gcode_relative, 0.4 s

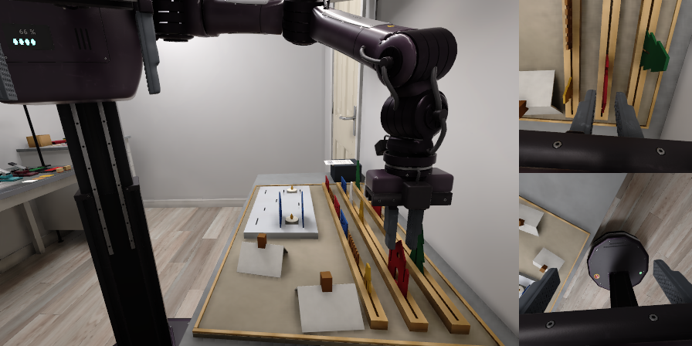R 439 69 378, 0 0 -100, 0 -100 0, 110. L 505 470 110, 0 0 -100, 56 83 0, 22. Base. Camera 739 104 349, -87 41 -27, 45 89 -7

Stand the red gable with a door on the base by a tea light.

T2 G91 G1 X0.4 Y0.3 Z-16.1
